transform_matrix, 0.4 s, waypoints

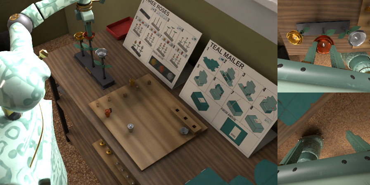R 521 -355 226, 0 0 -100, 0 -100 0, 110. L 284 671 240, 1 -1 -100, 19 -98 1, 33. Base. Camera 312 -566 1127, 11 67 -73, 99 -17 -1
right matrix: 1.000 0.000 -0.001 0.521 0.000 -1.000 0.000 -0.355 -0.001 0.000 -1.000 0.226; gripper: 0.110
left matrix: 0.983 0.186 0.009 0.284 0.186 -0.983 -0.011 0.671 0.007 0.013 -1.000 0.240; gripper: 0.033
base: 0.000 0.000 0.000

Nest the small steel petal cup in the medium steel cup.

right matrix: 1.000 0.000 0.000 0.521 0.000 -1.000 0.000 -0.355 0.000 0.000 -1.000 0.226
left matrix: 0.983 0.186 0.009 0.284 0.186 -0.983 -0.011 0.672 0.007 0.013 -1.000 0.239; gripper: 0.052
